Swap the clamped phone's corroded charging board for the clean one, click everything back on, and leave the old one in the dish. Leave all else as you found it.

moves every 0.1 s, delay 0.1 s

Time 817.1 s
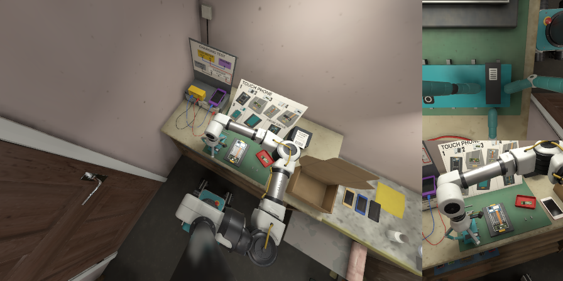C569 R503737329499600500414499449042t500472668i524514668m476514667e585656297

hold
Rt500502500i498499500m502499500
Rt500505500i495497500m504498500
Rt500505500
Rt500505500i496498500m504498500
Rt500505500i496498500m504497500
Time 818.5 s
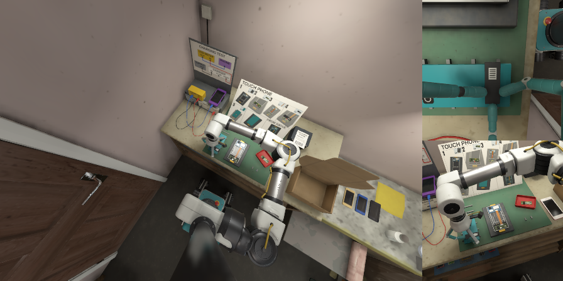C569 R503737329499600500414499449022t500483667i516509667m485509667e585656297

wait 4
R500500499
hold
hold
hold
R499500500
hold
hold
R500494499
R503488497
R515483490
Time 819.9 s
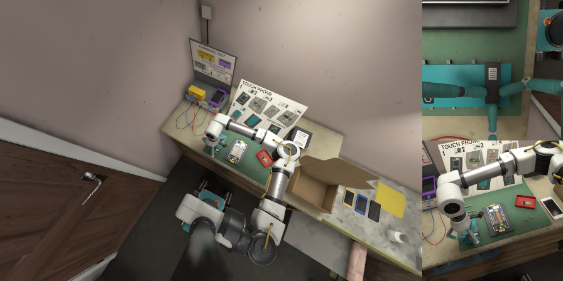C569 R503736329499600500414500449021t500484667i515509667m485508667e586655297

R530483480
R544485472500499500500
R552486467
R555487465
R554489465
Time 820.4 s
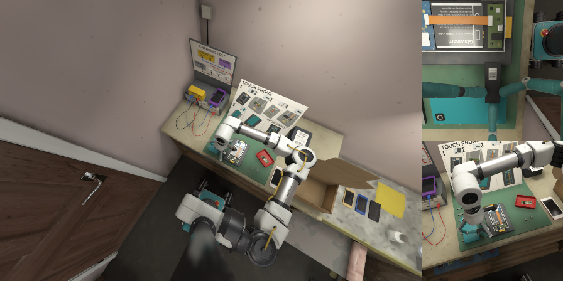C569 R520730319499600501414500449021t500484667i515509667m485508667e603652286

R544497471499500499500
R532505479
R517507488
hold
hold
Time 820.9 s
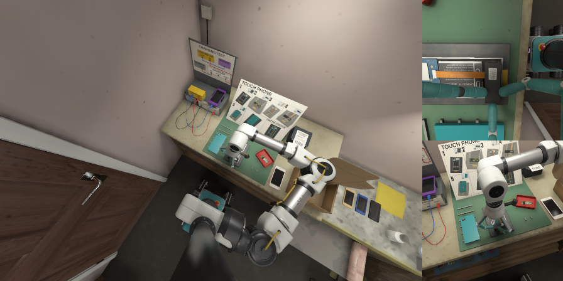C569 R532731312499600500414500449021t500484667i515509667m485508667e613652276

R499500499
hold
hold
R499500499500499499500
R499502499
R500504499
